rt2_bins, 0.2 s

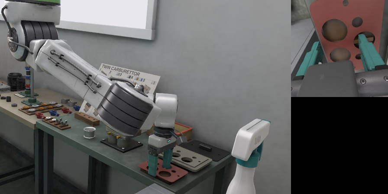R 658 -237 828, 0 0 -100, 100 1 0, 68. Base. Camera -104 -782 1306, 75 62 -24, 65 -75 8

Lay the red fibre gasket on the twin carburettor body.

0 128 128 128 128 128 128 108 128 128 128
